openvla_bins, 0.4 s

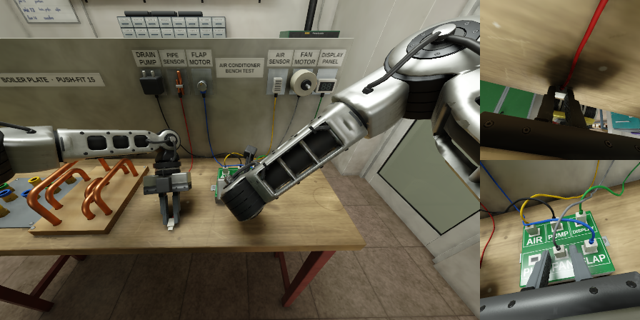R 3 70 478, -1 4 100, 100 -1 2, 32. L -185 158 431, 8 100 -3, 99 -8 11, 17. Base. Head -2 38. Camera 1287, 0 -79 -62

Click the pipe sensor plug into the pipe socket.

132 126 97 117 129 127 80 134 107 115 150 128 130 0 128 128 128 128 128
